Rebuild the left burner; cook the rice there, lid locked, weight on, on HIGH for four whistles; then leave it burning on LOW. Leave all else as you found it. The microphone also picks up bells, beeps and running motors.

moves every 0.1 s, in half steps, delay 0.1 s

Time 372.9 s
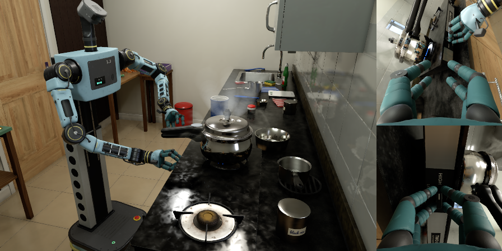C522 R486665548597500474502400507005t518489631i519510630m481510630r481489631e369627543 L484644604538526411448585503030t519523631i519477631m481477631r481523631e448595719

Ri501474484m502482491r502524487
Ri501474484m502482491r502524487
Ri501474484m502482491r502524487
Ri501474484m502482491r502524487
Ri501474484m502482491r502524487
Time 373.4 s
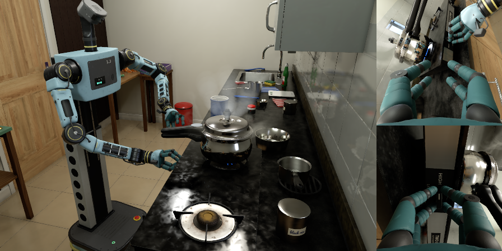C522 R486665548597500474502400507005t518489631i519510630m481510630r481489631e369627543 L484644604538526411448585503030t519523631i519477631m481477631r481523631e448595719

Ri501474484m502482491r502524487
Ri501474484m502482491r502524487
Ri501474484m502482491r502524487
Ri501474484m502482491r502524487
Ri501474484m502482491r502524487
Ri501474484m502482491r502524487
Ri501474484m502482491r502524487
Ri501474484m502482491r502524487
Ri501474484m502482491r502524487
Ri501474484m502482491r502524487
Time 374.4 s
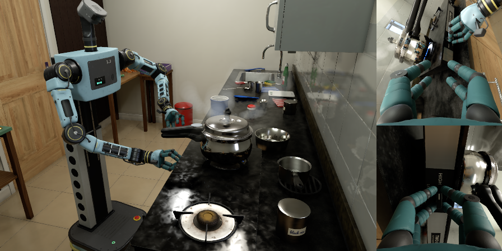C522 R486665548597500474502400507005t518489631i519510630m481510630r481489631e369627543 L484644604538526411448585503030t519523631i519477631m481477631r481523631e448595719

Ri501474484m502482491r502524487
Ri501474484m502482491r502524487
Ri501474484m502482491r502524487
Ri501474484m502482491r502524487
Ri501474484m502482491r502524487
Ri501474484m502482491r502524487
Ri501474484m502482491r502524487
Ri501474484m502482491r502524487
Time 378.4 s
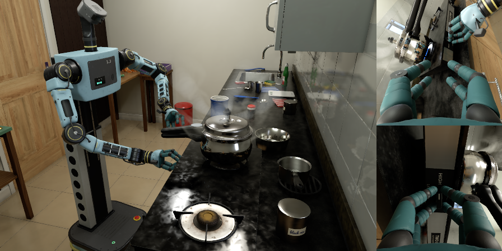C522 R486665548597500474502400507005t518489631i519510630m481510630r481489631e369627543 L484644604538526411448585503030t519523631i519477631m481477631r481523631e448595719

Ri501474484m502482491r502524487
Ri501474484m502482491r502524487
Ri501474484m502482491r502524487
Ri501474484m502482491r502524487
Ri501474484m502482491r502524487
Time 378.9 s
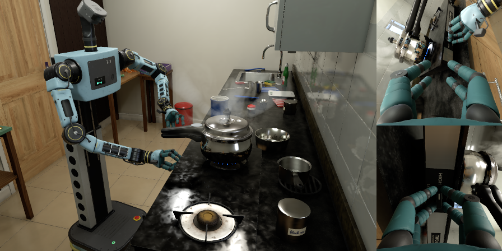C522 R486665548597500474502400507005t518489631i519510630m481510630r481489631e369627543 L484644604538526411448585503030t519523631i519477631m481477631r481523631e448595719

Rm502482491r502524487
Rm502482491r502524487
Rm502482491r502524487
Rm502482491r502524487
Rm502482491r501524487
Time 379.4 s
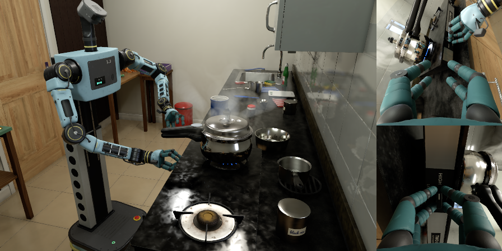C522 R486665548597500474502400507005t518489631i519510630m481510630r481489631e369627543 L484644604538526411448585503030t519523631i519477631m481477631r481523631e448595719

Rm502482491r501524487
Rm502482491r501524487
Rm502482491r501524487
Rm502482491r501524487
Rm502482491r501524487
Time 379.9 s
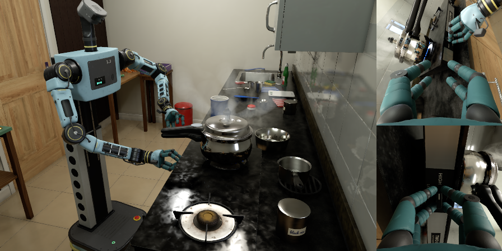C522 R486665548597500474502400507005t518489631i519510630m481510630r481489631e369627543 L484644604538526411448585503030t519523631i519477631m481477631r481523631e448595719

Rm502482491r501524487
Rm502482491r501524487
Rm502482491r501524487
Rm502482491r501524487
Rm502482491r501524487
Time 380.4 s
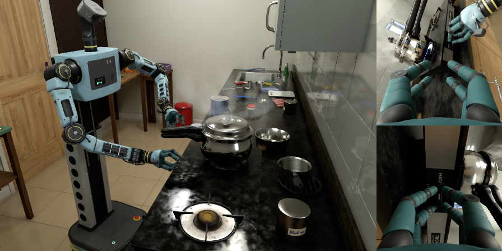C522 R486665548597500474502400507005t518489631i519510630m481510630r481489631e369627543 L484644604538526411448585503030t519523631i519477631m481477631r481523631e448595719

Rm502482491r501524487
Rm502482491r501524487
Rm502482491r501524487
Rm502482491r501524487
Rm501482491r501524487
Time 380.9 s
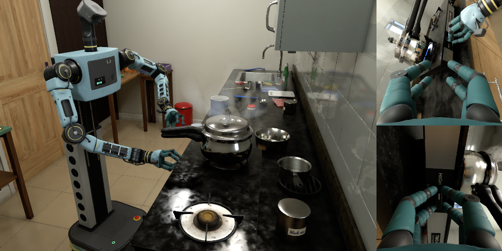C522 R486665548597500474502400507005t518489631i519510630m481510630r481489631e369627543 L484644604538526411448585503030t519523631i519477631m481477631r481523631e448595719

Rm501482491r501524487
Rm501482491r501524487
Rm501482491r501524487
Rm501482491r501524487
Rm501482491r501524487
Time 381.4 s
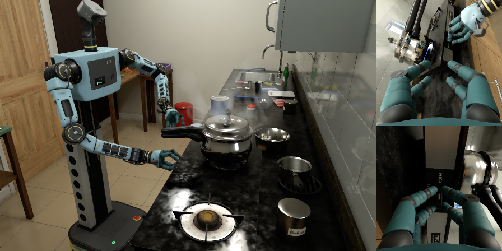C522 R486665548597500474502400507005t518489631i519510630m481510630r481489631e369627543 L484644604538526411448585503030t519523631i519477631m481477631r481523631e448595719

Rm501482491r501524487
Rm501482491r501524487
Rm501482491r501524487
Rm501482491r501524487
Rm501482491r501524487
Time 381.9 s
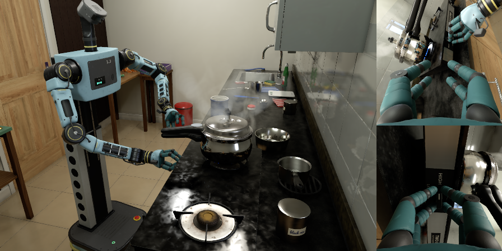C522 R486665548597500474502400507005t518489631i519510630m481510630r481489631e369627543 L484644604538526411448585503030t519523631i519477631m481477631r481523631e448595719

Rm501482491r501524487
Rm501482491r501524487
Rm501482491r501524487
Rm501482491r501524487
Rm501482491r501524487
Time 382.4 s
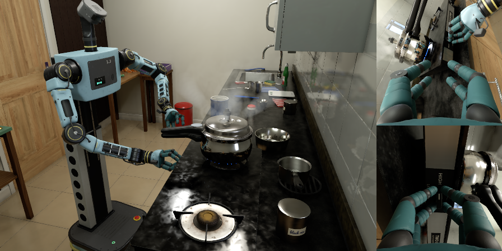C522 R486665548597500474502400507005t518489631i519510630m481510630r481489631e369627543 L484644604538526411448585503030t519523631i519477631m481477631r481523631e448595719

Rm501482491r501524487
Rm501482491r501524487
Rm501482491r501524487
Rm501482491r501524487
Rm501482491r501524487
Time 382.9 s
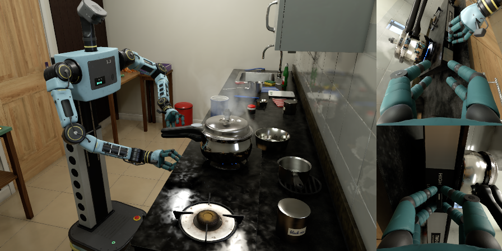C522 R486665548597500474502400507005t518489631i519510630m481510630r481489631e369627543 L484644604538526411448585503030t519523631i519477631m481477631r481523631e448595719

R498498496494498501500m501482491r501524487
R498498496462498509500m501482491r501524487e503496494
R498498496428498518500m501483491r501524487
R498498496400500525500m501483491r501524487
R499498498389500529500m501482491r501524487e501498497
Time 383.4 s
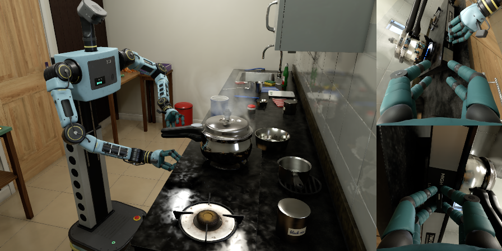C522 R486665548597500475506403523005t518489631i519510630m481510630r481489631e369627543 L484644604538526411448585503030t519523631i519477631m481477631r481523631e448595719

R497496499385500531500m501482491r501524487
R497496499391498528500m501482491r501524487
R496496497423498521500m501482491r501524487
R497496499458498511500m501482491r501524487
Rm501482491r501524487
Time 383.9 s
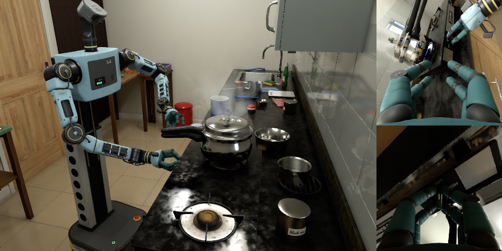C522 R486666548597500475522449583005t518489631i519510630m481511630r481489631e369627543 L484644603538526411448585503030t519523631i519477631m481477631r481523631e448595719

Rm501483492r501525487
Rm501484492r501525487
Rm501484492r501525487
Rt500505498i500486493m501492496r501513494
Rt500501500i500501500m500499500r500499500
Rt500498500i500502500m500502500r500498500
R499496498500500500500t500496500i500504500m500504500r500496500
R499498498502500499500t500490500i500510500m500511500r500490500
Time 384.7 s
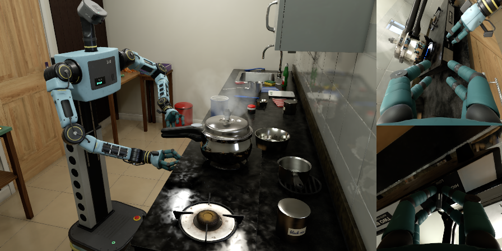C522 R486665548597500475522454586009t518488631i519513631m481511631r481486632e369627543 L484644604538526411448585503030t519523631i519477631m481477631r481523631e448595719

Rt500485500i500514500m500514500r500487499
R497500499504500498500t500490500i500511500r500490499
R496500500i500506500m500507500r500495499
R489500501r500499500
R480500504502500499500
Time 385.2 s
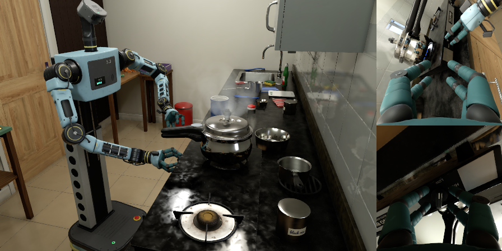C522 R486665547597500475522453585036t518474631i519526631m481525630r481474631e369627543 L484644604538526411448585503030t519523631i519477631m481477631r481523631e448595719

R464498510
R447496515504500500500
R437492518508500498500t500493500i500507500m500507501r500493500e448500482
R432488518516500496500
R436482516525500491500
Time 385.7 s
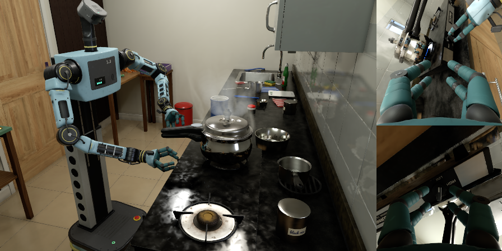C522 R480665549597500475522451584036t518474631i519526631m481526631r481474631e362628541 L484644604538526411448585503030t519523631i519477631m481477631r481523631e448595719

R440476516533500489500m500503500
R442472515538500487500
R444470514541500487500
R444470514541500487500
R447470512539500488500
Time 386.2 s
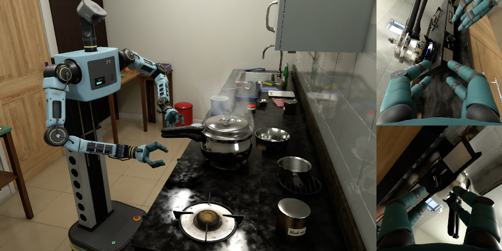C522 R467661553597500475519434572049t518467631i519533631m481533631r481467631e350627537 L484644604538526411448585503030t519523631i519477631m481477631r481523631e448595719

R455474513535500488500
R464480510527500490500
R476486506517500493500
hold
hold
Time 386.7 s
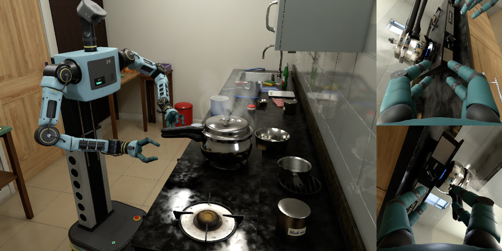C522 R458656555597500475514416553049t518467631i519533631m481533631r481467631e343625535 L484644603538526411448585503030t519523631i519477631m481477631r481523631e448595719

hold
hold
hold
hold
hold
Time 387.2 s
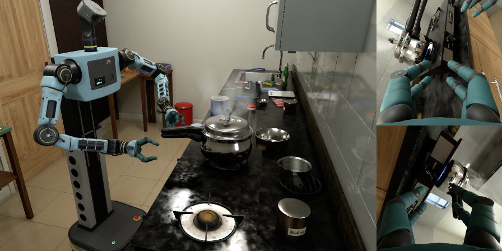C522 R457655555597500475513415551049t518467631i519533631m481533631r481467631e342624535 L484644603538526411448585503030t519523631i519477631m481477631r481523631e448595719

hold
hold
hold
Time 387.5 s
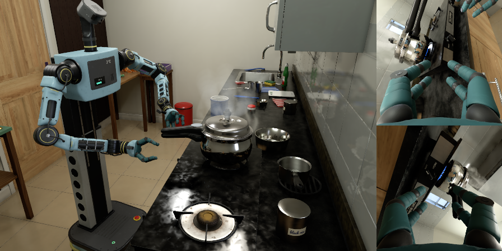C522 R457655555597500475513415551049t518467631i519533631m481533631r481467631e342624535 L484644604538526411448585503030t519523631i519477631m481477631r481523631e448595719

hold
hold
hold
hold
hold
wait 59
done
